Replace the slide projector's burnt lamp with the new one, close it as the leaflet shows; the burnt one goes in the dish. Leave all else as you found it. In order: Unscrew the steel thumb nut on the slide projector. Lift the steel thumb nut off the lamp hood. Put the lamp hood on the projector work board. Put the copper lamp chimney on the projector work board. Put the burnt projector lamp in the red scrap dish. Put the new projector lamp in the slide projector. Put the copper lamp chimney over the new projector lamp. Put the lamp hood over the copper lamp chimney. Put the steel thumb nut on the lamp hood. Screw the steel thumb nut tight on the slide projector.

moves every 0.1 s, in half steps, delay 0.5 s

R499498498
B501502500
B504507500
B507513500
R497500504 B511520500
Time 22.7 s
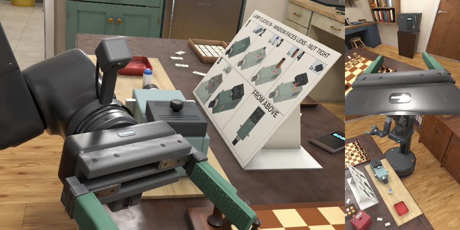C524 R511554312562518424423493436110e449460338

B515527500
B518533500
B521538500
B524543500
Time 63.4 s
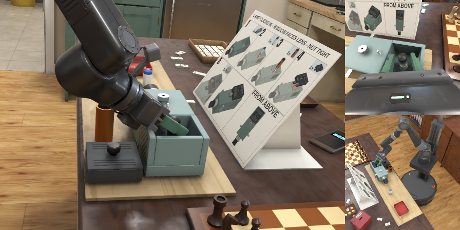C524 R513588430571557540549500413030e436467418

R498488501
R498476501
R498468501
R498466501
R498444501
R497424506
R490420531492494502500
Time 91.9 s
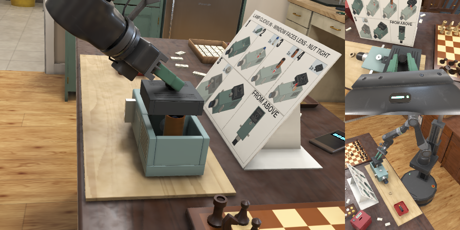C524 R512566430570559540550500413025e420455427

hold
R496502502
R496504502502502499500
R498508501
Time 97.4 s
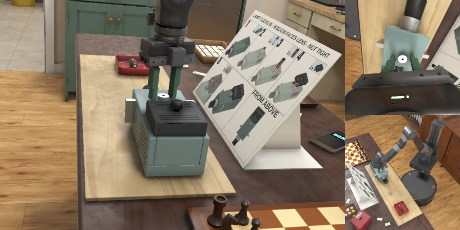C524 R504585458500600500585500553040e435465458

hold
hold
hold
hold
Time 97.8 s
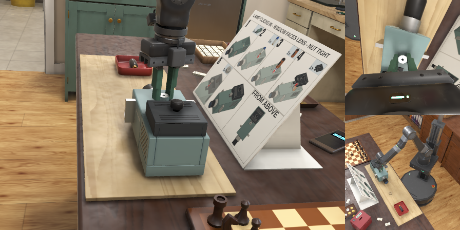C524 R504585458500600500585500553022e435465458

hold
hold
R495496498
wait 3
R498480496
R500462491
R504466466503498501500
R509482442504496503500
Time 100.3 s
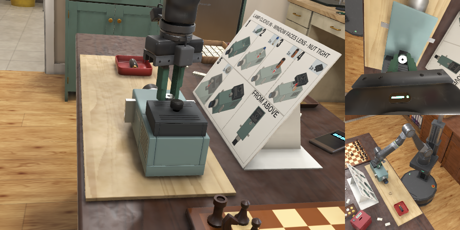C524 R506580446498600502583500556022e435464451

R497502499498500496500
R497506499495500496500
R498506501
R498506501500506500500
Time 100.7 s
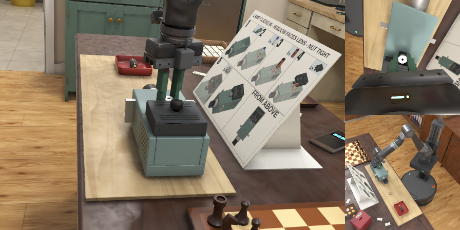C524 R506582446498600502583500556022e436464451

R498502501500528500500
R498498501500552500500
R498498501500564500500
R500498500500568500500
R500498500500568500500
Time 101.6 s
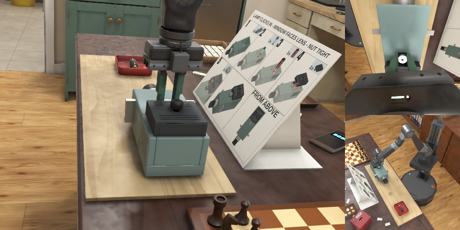C524 R507584446500600500598500520022e437465452

R498496501500496500500
R496486502500478500500
R494476506503462496500
R492480502512462489500
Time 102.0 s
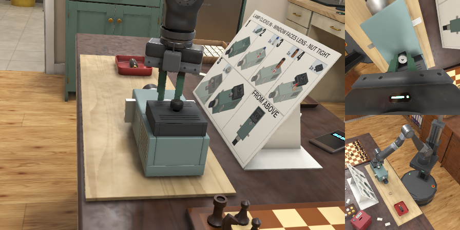C524 R507584446500600500599500483032e437465452

R489492497523468480500
R490500494525474479500
R491502496521480484500
R493508499513490491500
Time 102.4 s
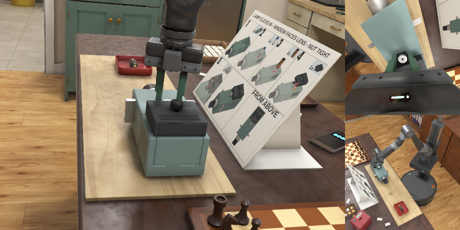C524 R507582446500600501600500494031e435464452

R496512500
hold
R496508502
hold
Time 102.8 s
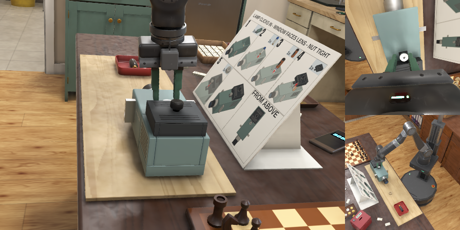C524 R506581445511598517598486516031e431460446

hold
R493508495
R485510490
R478510489
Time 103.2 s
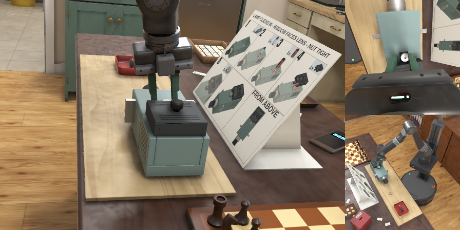C524 R505582445514597521597482518032e431460445

R475510496
R475510505
R478510514
R485510522
R495510523
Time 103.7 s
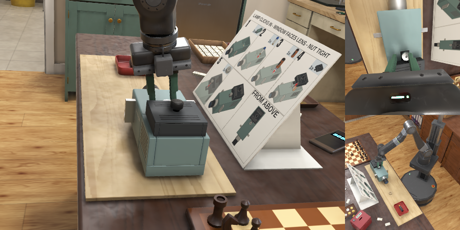C524 R503582444515597521597481518032e430460445

R507510521
R515510515
R519510505
R519510497
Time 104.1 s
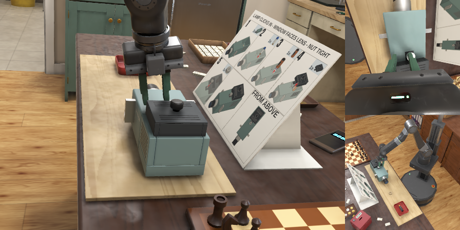C524 R500582445515597521597481518032e428458446

R516510487
R507510480
R497510479
R489510481
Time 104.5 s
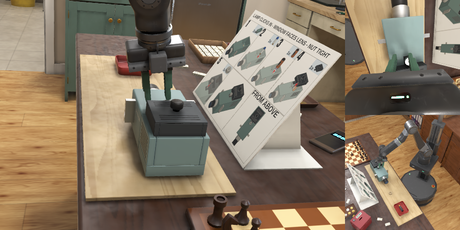C524 R503582448514597521597482518031e429459447

R482510487
R477510495
R475510505
R479510512
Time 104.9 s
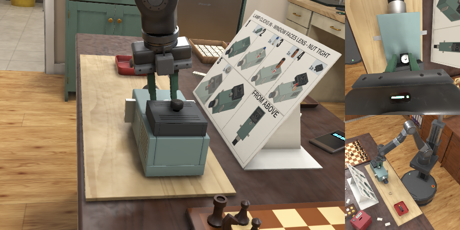C524 R505582445514597521597482518032e430460445

R486510519
R495510523
R504510520
R513510516
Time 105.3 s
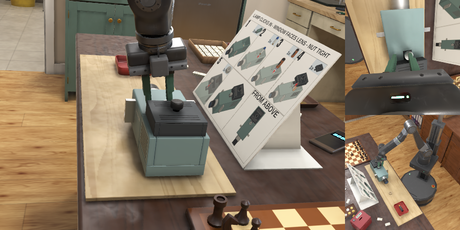C524 R502582444515597521596481518032e428459445

R519510505
R519510497
R516510487
R508510482
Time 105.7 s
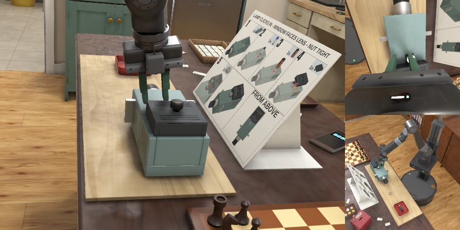C524 R501582447515597521597482518031e428459447

R497510479
R488510482
R480508488
R475508496
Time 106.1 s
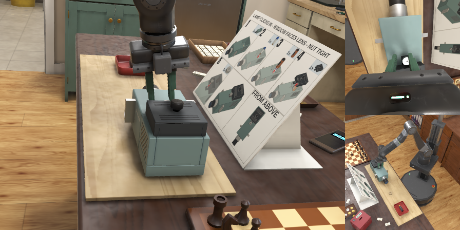C524 R504582447514597521597482518031e430460446

R476508506
R478508514
R487510521
R496510523
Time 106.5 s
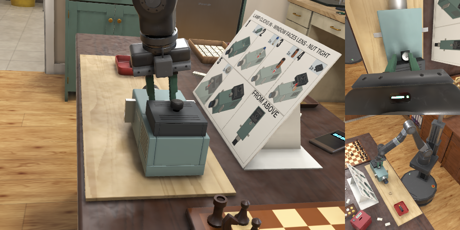C524 R503582444515597521597481518032e430460445

R507510521
R516510516
R519510505
R519510497
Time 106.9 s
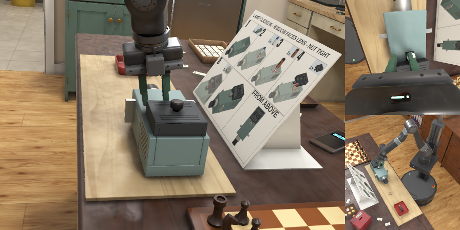C524 R500582445515597521597481518031e428458446

R516510487
R507510480
R497510479
R489510481
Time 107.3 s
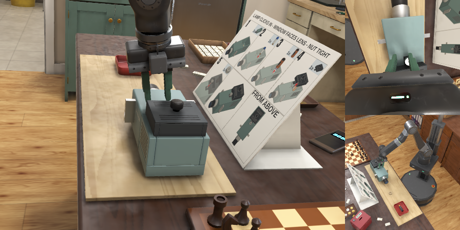C524 R503582448514597521597482518031e429460447

R482510487
R477510495
R475510505
R479508512
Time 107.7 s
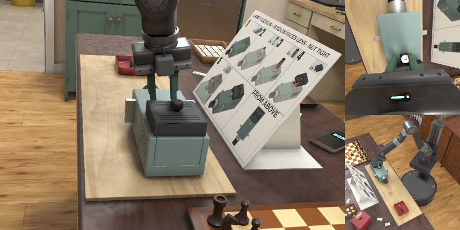C524 R505582445514597521597482518032e431460445

R486510519
R494510522
R504510520
R513510516
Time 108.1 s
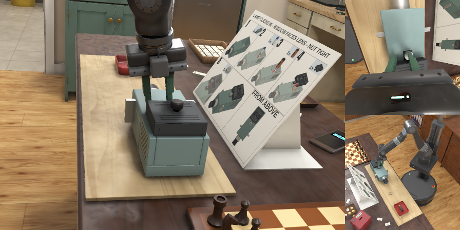C524 R502582444515597521596481518032e429459445

R520510507
R519510497
R516510487
R508510482
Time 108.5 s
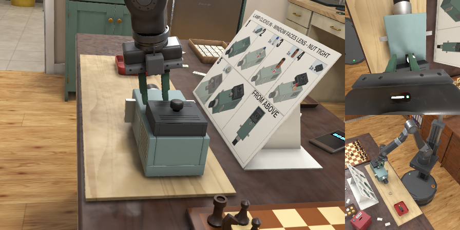C524 R501582447515597521597482518031e428459447

R504510486
hold
hold
hold
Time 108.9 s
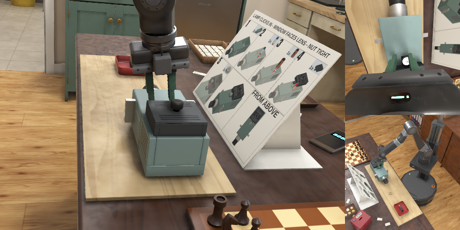C524 R504582447514597521597482518031e431460446

R491508491
R483510486
R478510489
R475510496
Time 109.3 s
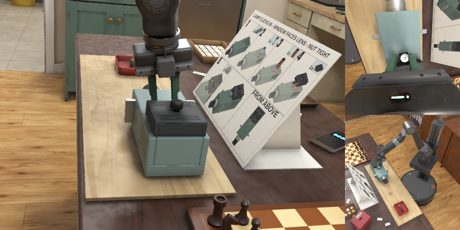C524 R505582446514597521597482518032e431461446

R476510506
R478510514
R487510521
R496510523
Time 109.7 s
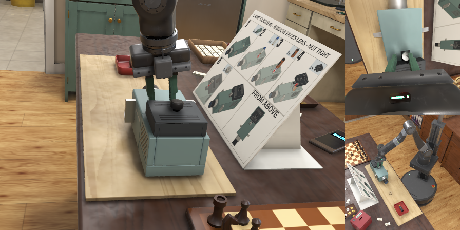C524 R503583444515597521597481518032e430460445

R507510521
R513510516
R519510505
R520510496
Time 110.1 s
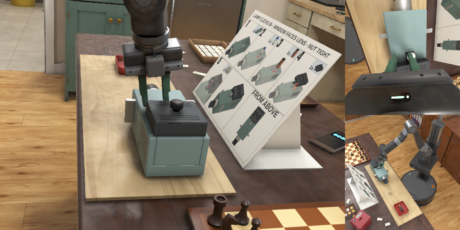C524 R500582445515597521597481518031e428459446

R516510487
R507510480
R499512478
R491510480
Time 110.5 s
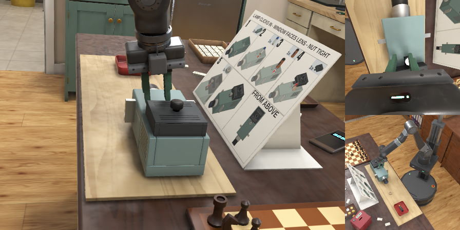C524 R503582448514597521597482518031e430460447

R490502485
R493492492496498505500
R503490501484478509500
R509490509470458512500
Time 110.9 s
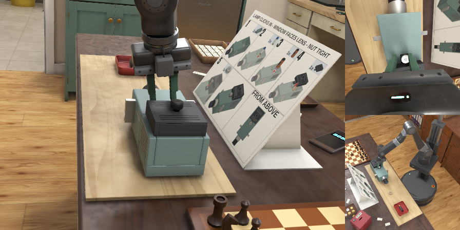C524 R505582446514597521597482518032e431461445

R512498509468456513500
R509502509474462510500
R504510503485478506500
R498516501
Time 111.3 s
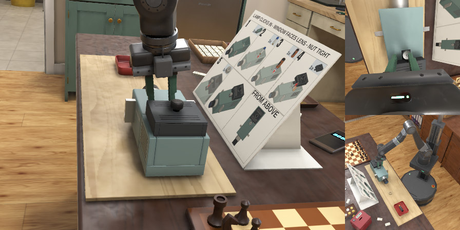C524 R504581444510598518595485526031e431461446

R497512499
R498506501
R498502501
hold
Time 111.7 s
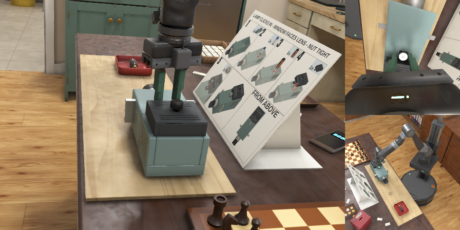C524 R507582445500600501585500552031e436464451

hold
R497498499500500500482
hold
hold
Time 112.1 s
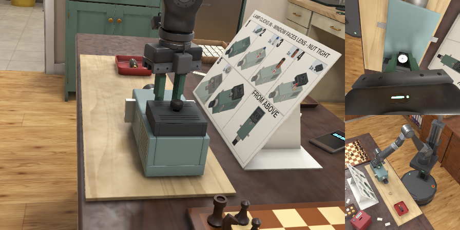C524 R507584445500600500585500552031e437465452

hold
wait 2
R496498500500504500500
R497498499500524500500
R498498501500546500500
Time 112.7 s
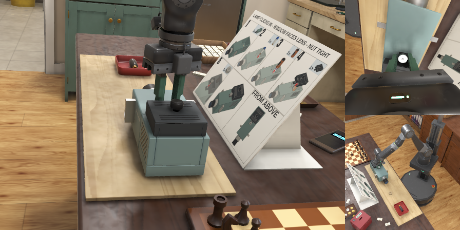C524 R507584445500600500585500552023e437465452

R498498501499556498500
R498498501499558498500
R497498499500560500500
R497498499500556500500
R497498499500536500500
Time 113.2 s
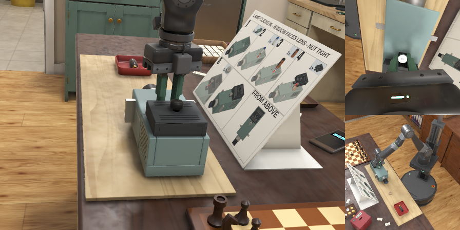C524 R507584445500600501591500541023e437465452

hold
hold
R497498499500502500510
R497498499500502500509
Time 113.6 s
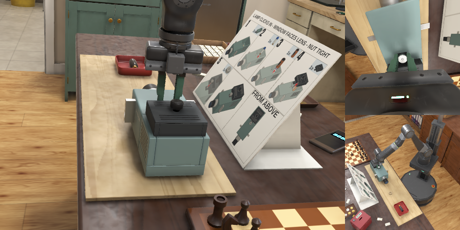C524 R507584445500600500600500499022e437465452

hold
hold
R498494501
R498472501
R494448501500500500529
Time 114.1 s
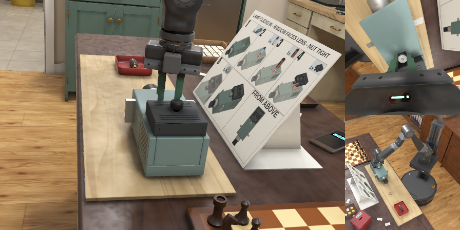C524 R507584445500600500599500490022e437465452

R477430499
R461422499
R442424498
R430434498
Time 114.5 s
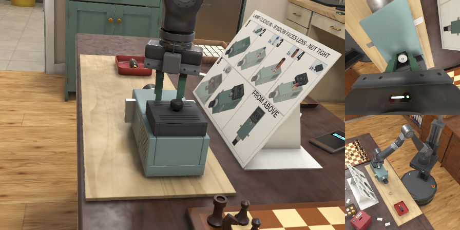C524 R507584445500600500599500489031e436464452

R437448498
R452462499
R475480500
R491492500
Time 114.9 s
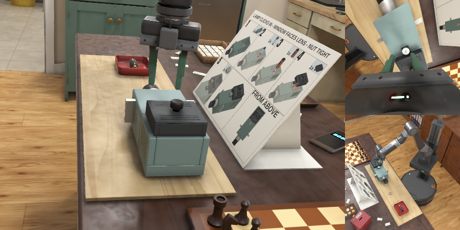C524 R502568445500600500599500489061e423456450

hold
hold
hold
hold
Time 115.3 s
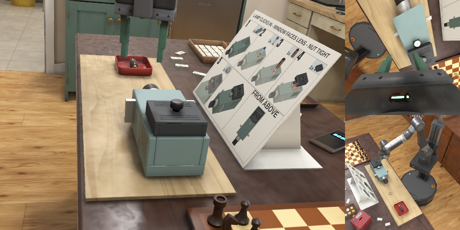C524 R490558445501600500599499489060e411450449

hold
hold
hold
hold
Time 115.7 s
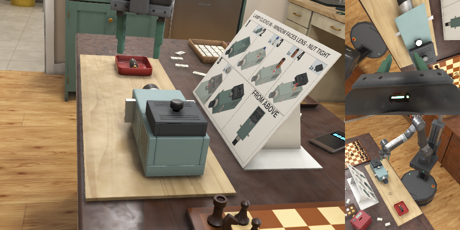C524 R490558445500600500599500489060e411450449

hold
hold
hold
hold
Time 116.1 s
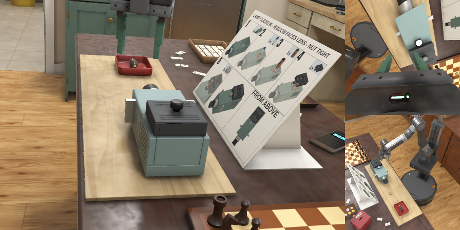C524 R490558445500600500599500489060e411450449

hold
hold
hold
hold
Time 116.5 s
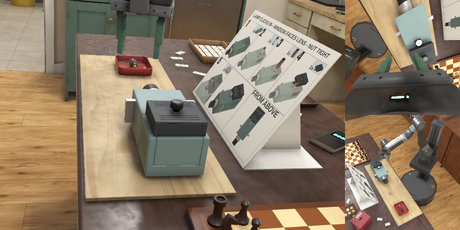C524 R490558445500600500599500489060e411450449

done
